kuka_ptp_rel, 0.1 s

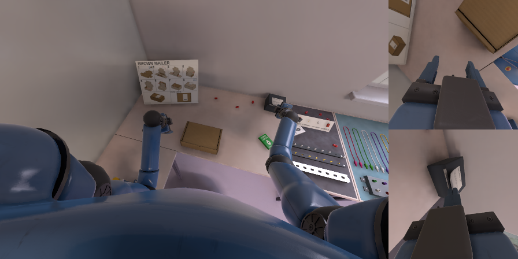R joints 22 32 56 17 -32 -110, 769 -454 110, 83 -17 -53, 52 -10 85, 0. L joints 4 -2 125 4 -98 -68, 483 229 138, 42 -4 -91, -83 -43 -37, 68. Torso joints 649. Base. Camera 98 10 809, 50 8 -86, 17 -99 0

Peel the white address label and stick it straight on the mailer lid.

R: PTP_REL {A1 0.06, A2 -0.81, A3 3.21, A4 -0.78, A5 -2.38, A6 0.97}
R: GRIP(0.1)
L: PTP_REL {A1 -0.07, A2 0.10, A3 -0.16, A4 -0.05, A5 0.02, A6 0.05}
SET_base({forward -0.4, left 0.1, turn_left 0.01})
